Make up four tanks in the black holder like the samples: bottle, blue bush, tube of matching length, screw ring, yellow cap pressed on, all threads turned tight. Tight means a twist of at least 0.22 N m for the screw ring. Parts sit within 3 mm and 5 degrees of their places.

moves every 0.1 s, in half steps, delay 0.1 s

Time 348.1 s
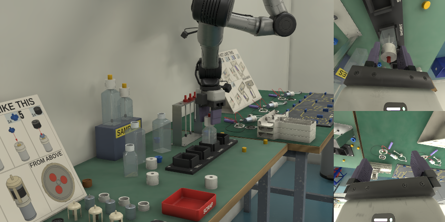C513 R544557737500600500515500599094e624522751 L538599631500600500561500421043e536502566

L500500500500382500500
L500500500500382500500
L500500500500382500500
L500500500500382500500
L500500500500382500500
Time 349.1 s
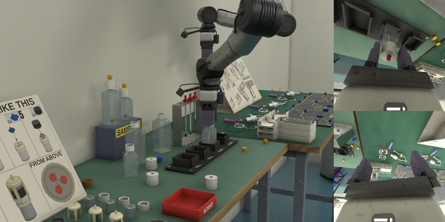C513 R544557737500600500515500599094e624522751 L538599631500600500517500599043e567510567

L500500500500382500500
L499500502499382502500
L502500501499390502500
L502500501500430500500
L498500499500474500500
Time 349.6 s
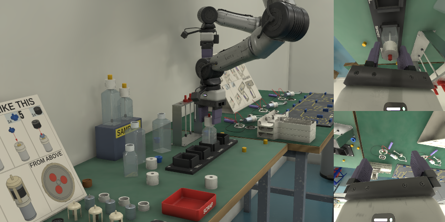C513 R544557737500600500515500599094e624522751 L538599631500600500421500561043e587515577

L496500498
hold
hold
hold
L500500500500504500479
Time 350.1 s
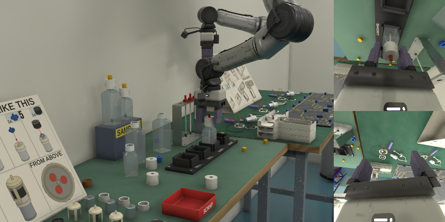C513 R544557737500600500515500599094e624522751 L538599630500600500414500551043e589515579

hold
L499500502500504500500
L499500502500512500500
L500500500500546500500e464492473
L500500500500582500500
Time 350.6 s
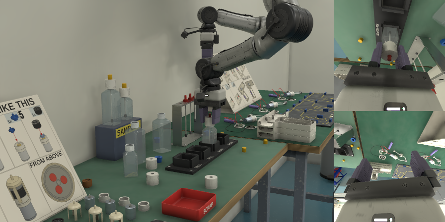C513 R544557737500600500515500599094e624522751 L538599631500600500417500556033e588515578

L500500500500600500500
L500500500500608500500
L500500500500610500500
L500500500501610498500e429484472
L499500502501610498500
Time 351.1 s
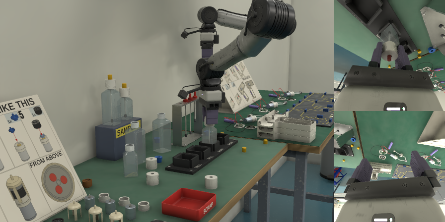C513 R544557737500600500515500599094e624522751 L538599630500600500491500600033e571511569

L501500503501610498500
L501500503502610501500
L501500503503610499500
L501500503501610498500
L501500503501610498500e441484499
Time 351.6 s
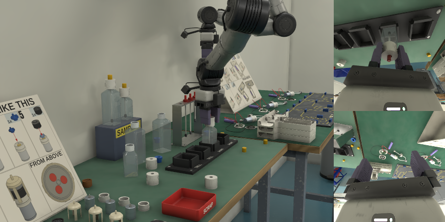C513 R544557737500600500515500599094e624522751 L538599630500600499581501559033e555508565

L503500504501610498500
L503500504501612498500
L503502504501610498500
L503502504502610496500
L504500502502610496500
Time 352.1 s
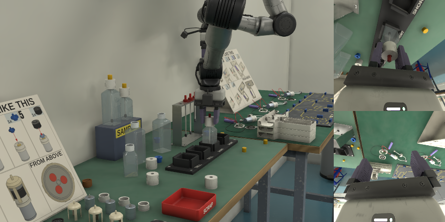C513 R544557737500600500515500599094e624522751 L537599630499600499592501461033e541504565

L504500502501610498500e445486513
L504500502501610498500
L504502502499606497500
L504502500499586497500
L504500500501564498500
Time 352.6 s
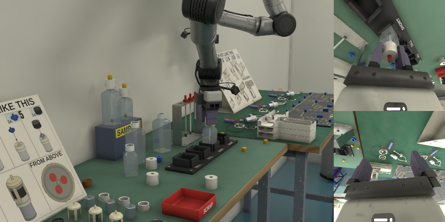C513 R544557737500600500515500599094e624522751 L537599631499600500516500401033e527500569

L504500500501554498500
L504500500499552497500
L502502501499550497500
L503502499499550497500
L504500500500552500500
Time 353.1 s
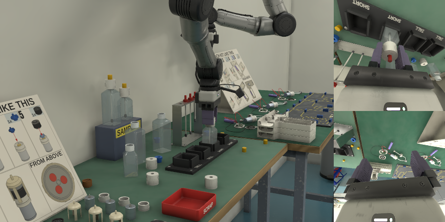C513 R544557737500600500515500599094e624522751 L537599631499600500467500406033e520498572

L504500500500552500500
L502500501499552497500e486498508
L502502501499552497500e497500501
L503500499500500500500e500500500
hold
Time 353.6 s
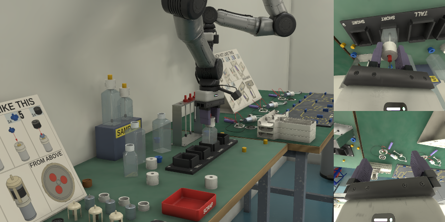C513 R544557737500600500515500599094e624522751 L537599630500600500426500433033e515497575

hold
hold
hold
L500500500500500500511
hold
hold
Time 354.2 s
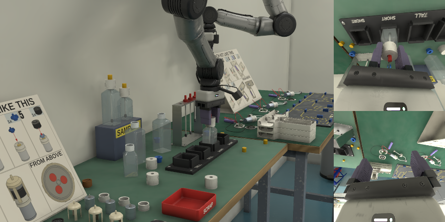C513 R544557737500600500515500599094e624522751 L538599630499600500431499427033e515497575

hold
hold
L503478499500496500500
L509444500500490500500
L531450497498464499500
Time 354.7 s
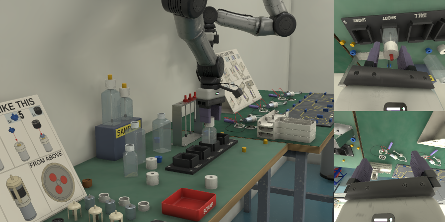C513 R544557737500600500515500599094e624522751 L538596630499600500433499426044e515496574

L565492495501430498500
L591526496501408498500
L595538493500402500500
L585548495500402500500
L574560495500402500500
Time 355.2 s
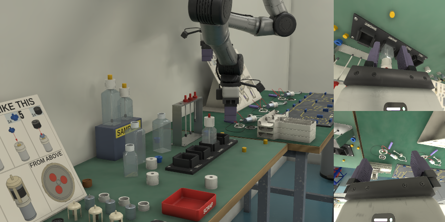C513 R544557737500600500515500599094e624522751 L555596629500600500488500401044e532502567

L555566496500416500500
L529566498500440500500
L510546499502464501500
L503520499
L501502498500498500500
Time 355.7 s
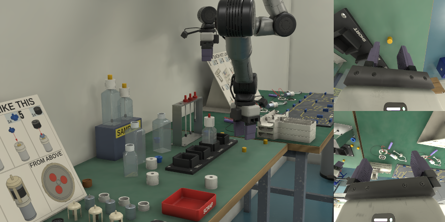C513 R544557737500600500515500599094e624522751 L567612628500600501552501415044e550511570

hold
hold
hold
L500530500500500500485
L498556499
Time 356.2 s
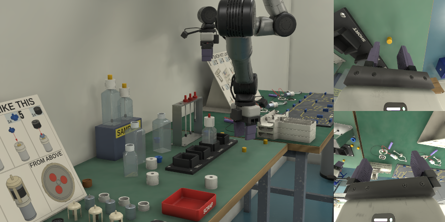C513 R544557737500600500515500599094e624522751 L567612628500600500552500415044e550511570

L499554502
L500538500
L500520500
L500506500
L500500500
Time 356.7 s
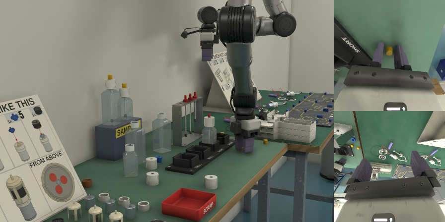C513 R544557737500600500515500599094e624522751 L567623628500600500552500415029e552515576

hold
L500500500
hold
hold
L500500500500500500471
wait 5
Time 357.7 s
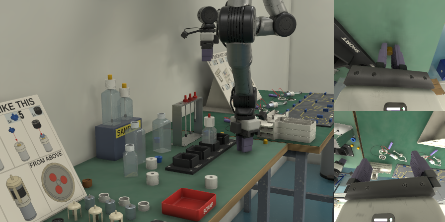C513 R544557737500600500515500599094e624522751 L567623628500600501552500415015e552515576

L500482500500498500500
L497450501500496500500e488478473
L487420499500490500500e481466455
L472400501500484500500e481456448
L455396503500482500500
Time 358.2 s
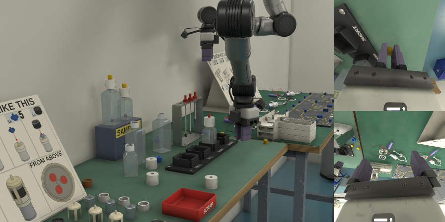C513 R544557737500600500515500599094e624522751 L565611628500600501557500418014e550511570

L435402505500482500500
L418414507500482500500
L408426509500482500500
L414450507500484500500
L430482507500488500500
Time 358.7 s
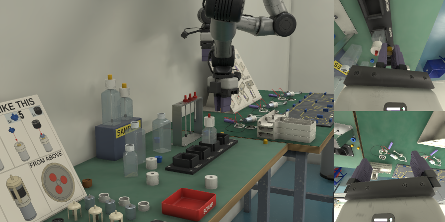C513 R544557737500600500515500599094e624522751 L546587630500600501569500428014e542500560

L456502505
L480504503
L494500499499498502500
hold
hold
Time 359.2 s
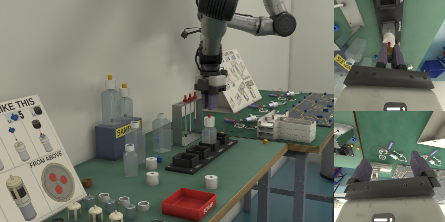C513 R544557737500600500515500599094e624522751 L538587631500600500572500431014e538498561

L498500499
L496500498
L497500496
L497502496
L498514499
L499524502
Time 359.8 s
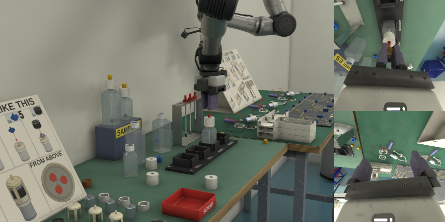C513 R544557737500600500515500599094e624522751 L537587630500600500573500431014e538498560

L502528501
L501526498
L500522500
L499518502
L501516498
